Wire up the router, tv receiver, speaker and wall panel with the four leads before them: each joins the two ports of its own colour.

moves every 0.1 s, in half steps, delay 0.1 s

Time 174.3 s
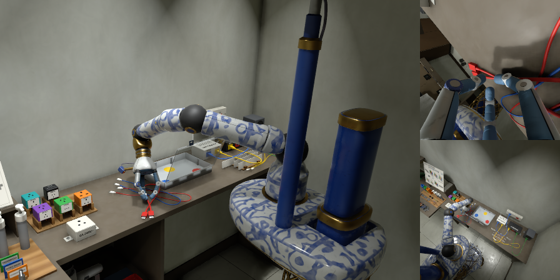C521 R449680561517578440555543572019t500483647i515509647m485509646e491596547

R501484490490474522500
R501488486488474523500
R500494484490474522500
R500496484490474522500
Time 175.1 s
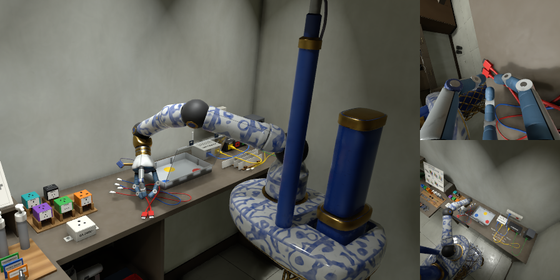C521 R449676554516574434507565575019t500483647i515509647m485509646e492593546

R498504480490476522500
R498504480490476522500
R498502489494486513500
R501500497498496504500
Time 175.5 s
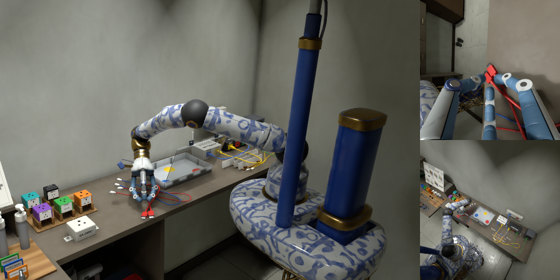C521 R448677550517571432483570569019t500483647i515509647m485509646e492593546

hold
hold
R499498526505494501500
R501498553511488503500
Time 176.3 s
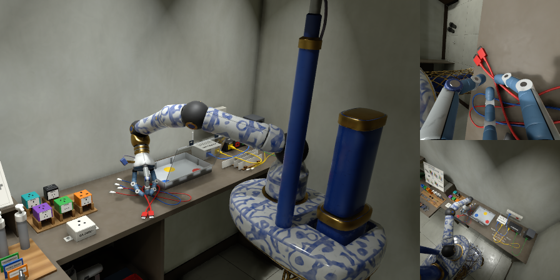C521 R448679565521579443472561574019t500483647i515509647m485509646e491597552

R499532529
R498528513
R499518503
R500508500
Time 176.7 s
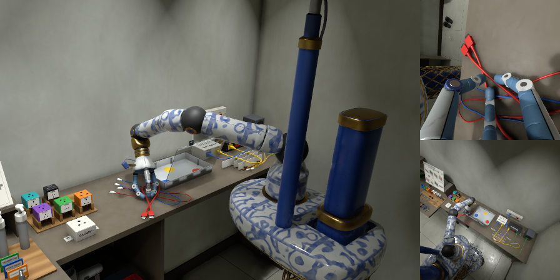C521 R448685570521580444472560575019t500483647i515509647m485509646e491602556

hold
R500500500
Rt500503500i498498500m502499501
Rt500506500i496497500m504498501
R500500500i496497500m504498500
Rt500506500i495497500m505497500
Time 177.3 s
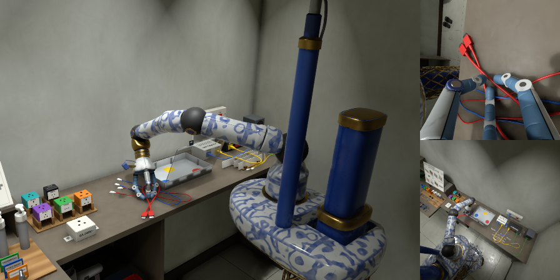C521 R448686570521580444472560575013t500487647i513507647m487508647e491602556

Rt500506500i495497500m505497500
Rt500506500i495497500m505497500
Rt500506499i494497499m506497499
Rt500506499i493497499m507496499
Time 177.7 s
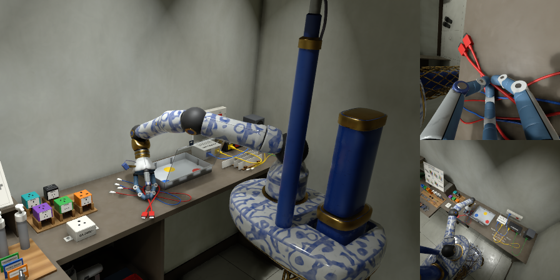C521 R448686570521580444472560575004t500492648i509505648m490506648e491602556

Rt500507499i493496498m507496498
Rt500503498i494497497m506497497
Rt500507496i489494494m511494494
Rt500510495i485492492m515492492
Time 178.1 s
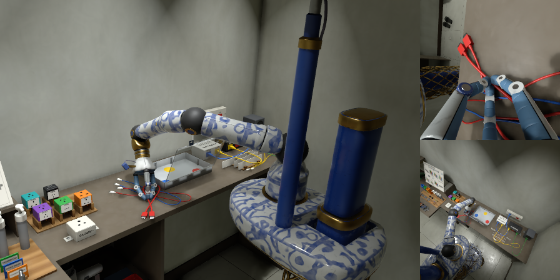C521 R448686570521580444472560575000t500495647i508504649m491505649e491602556

hold
R500502500i486493492
Rm514492492
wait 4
R500498500
R500492500e498502492
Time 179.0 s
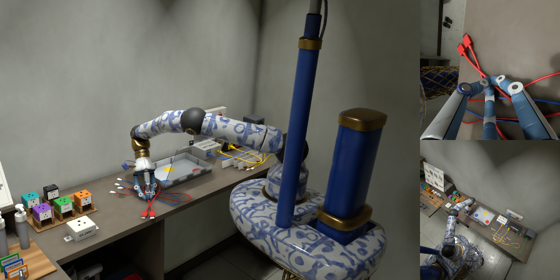C521 R448686570521580444472560575000t500496648i508504649m491505649e491602556

R502486499e498498489
R502482499e501490495
R500472500e502484499
R500462500e503478498
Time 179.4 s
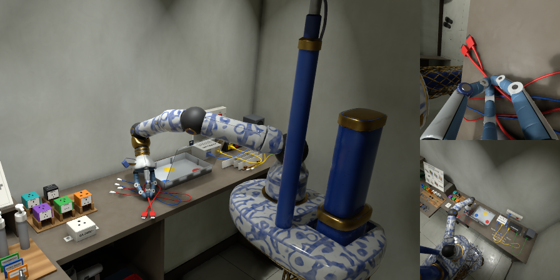C521 R448682569521580444472560575000t500496648i508504649m491505649e491600554

R497452499499506498500
R495446499499514498500
R492444498497520499500
R488446496495524499500
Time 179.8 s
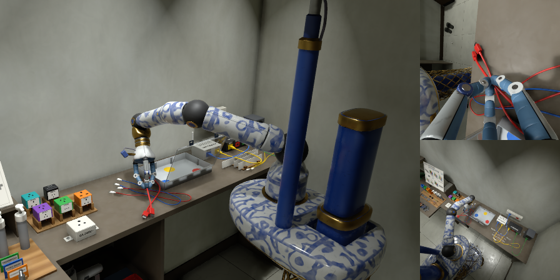C521 R447670569516579441479561576000t500496648i508504649m491505649e493593554

R484456496495522499500
R484466496497516499500
R491482496499508498500
R497494499
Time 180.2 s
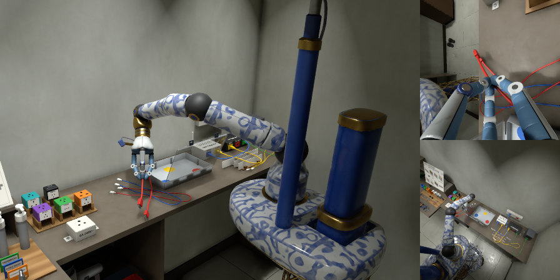C521 R443663568510578438489563577000t500496648i508504649m491505649e494589554

hold
hold
hold
hold
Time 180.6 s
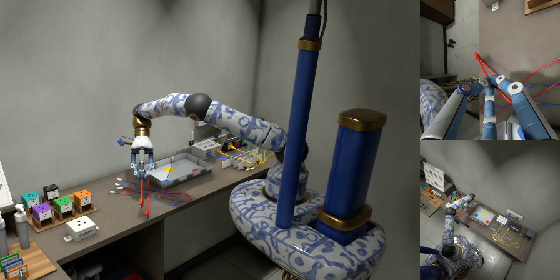C521 R443663568510578438489563577000t500496648i508504649m491505649e494589554

hold
R502502499
hold
hold
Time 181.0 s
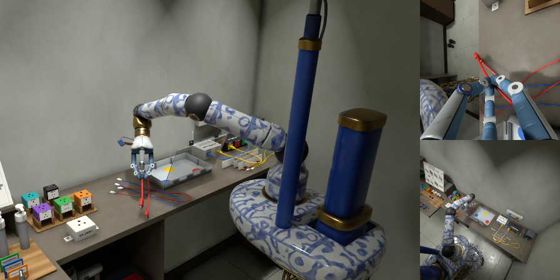C521 R443663568510578438489563577000t500496648i508504649m491505649e494589554

R500498500
hold
R495510499501506502500
R484532496503516501500
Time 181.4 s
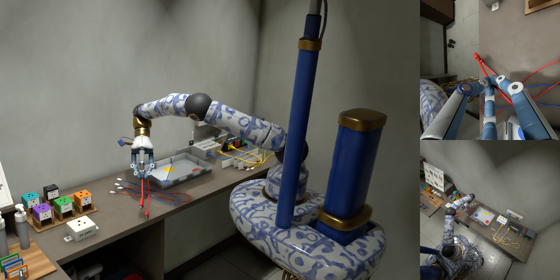C521 R443664568508578438491563577000t500496648i508504649m491505649e494589554

R479548496503522501500
R483556499504526502500
R490560499504520502500
R494560501503510501500
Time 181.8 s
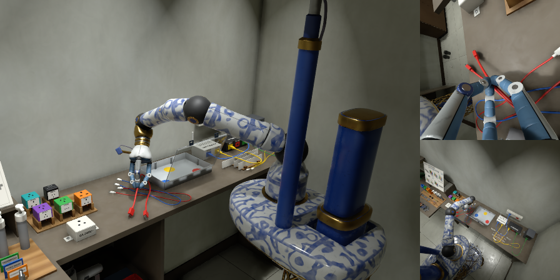C521 R439676567498579439503561579000t500496648i508504649m491505649e493592553

R495550503
R499538503
R501524502t500507496i488494493m512493493
Rt500498498i497499496m504498496
